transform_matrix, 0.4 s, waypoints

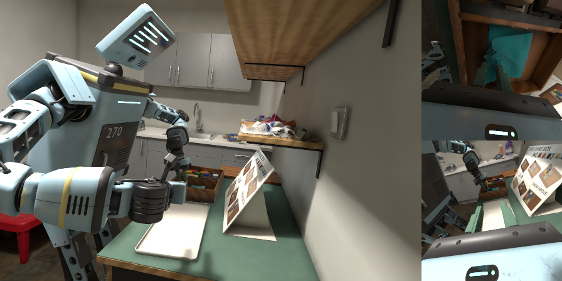R 407 -229 1021, -9 98 -17, 100 9 1, 39. L 296 271 850, 29 0 -96, 95 -12 29, 22. Base. Camera 613 -847 1259, -17 97 -15, 98 18 9
right matrix: -0.026 0.996 -0.085 0.407 0.168 0.089 0.982 -0.229 0.985 0.012 -0.170 1.021; gripper: 0.039
left matrix: 0.111 0.950 0.290 0.296 0.993 -0.116 0.003 0.271 0.036 0.288 -0.957 0.850; gripper: 0.022
base: 0.000 0.000 0.000

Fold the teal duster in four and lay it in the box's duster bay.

right matrix: -0.026 0.996 -0.085 0.407 0.169 0.089 0.982 -0.229 0.985 0.011 -0.170 1.020
left matrix: 0.182 0.967 0.176 0.297 0.983 -0.185 0.000 0.269 0.033 0.172 -0.984 0.895
